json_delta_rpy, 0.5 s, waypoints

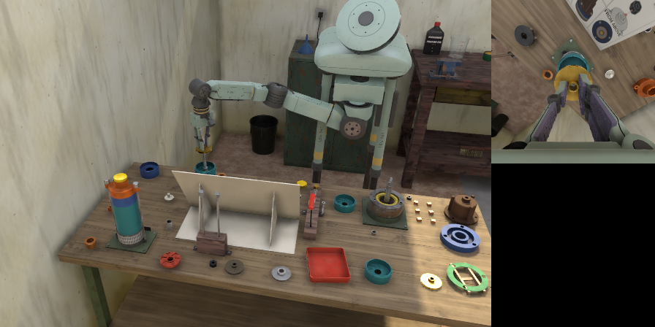R 449 -611 249, 0 0 -100, 76 -65 0, 19. Base. Camera 1956 -101 1142, -83 -18 -53, -21 98 0

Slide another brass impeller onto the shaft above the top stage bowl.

{"arm": {"position": {"x": -0.7, "y": 0.1, "z": -43.5}, "rotation": {"roll": 0.1, "pitch": 0.0, "yaw": 0.0}, "grip": 0.12}, "base": {"forward": 0.0, "left": 0.2, "turn_left": 0.0}}
